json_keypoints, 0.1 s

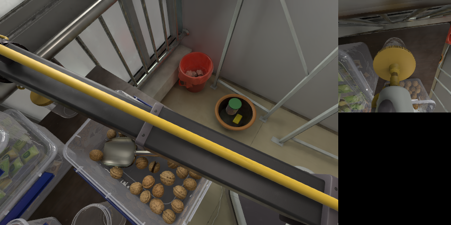R 618 856 881, 0 0 -100, 79 -61 0, 0. Camera 293 472 1279, 40 3 -91, -16 -98 -10
{"arm": {"points": [617.6, 855.6, 1000.5, 610.3, 862.0, 880.5, 626.1, 849.7, 880.5]}}

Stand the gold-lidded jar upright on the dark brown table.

{"arm": {"points": [618.2, 856.5, 1000.4, 594.5, 874.3, 880.3, 641.8, 837.5, 880.5]}}
